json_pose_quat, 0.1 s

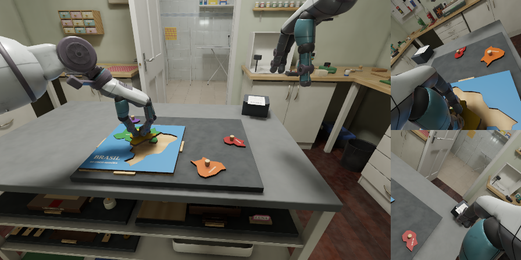R 724 -260 279, 0 0 -100, 100 0 0, 119, tips 21 -14 152, 30 130 154, 6 130 155. L 774 156 90, 0 0 -100, -33 94 0, 2, tips 23 -48 153, 30 -71 152, 6 -70 150. Camera 269 -3 373, 87 -4 -49, -4 -100 0
{"right": {"position": [0.724, -0.260, 0.279], "rotation": [0.000, 0.707, 0.707, 0.000], "gripper": 0.119, "thumb": [0.021, -0.014, 0.152], "index": [0.030, 0.130, 0.154], "middle": [0.006, 0.130, 0.155]}, "left": {"position": [0.774, 0.156, 0.090], "rotation": [0.001, -0.169, 0.986, 0.000], "gripper": 0.002, "thumb": [0.023, -0.048, 0.153], "index": [0.030, -0.071, 0.152], "middle": [0.006, -0.070, 0.150]}}

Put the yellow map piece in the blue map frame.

{"right": {"position": [0.724, -0.261, 0.279]}, "left": {"position": [0.774, 0.158, 0.079], "rotation": [-0.001, -0.163, 0.987, 0.001], "gripper": 0.000, "thumb": [0.023, -0.058, 0.150], "index": [0.030, -0.065, 0.150], "middle": [0.006, -0.066, 0.148]}}
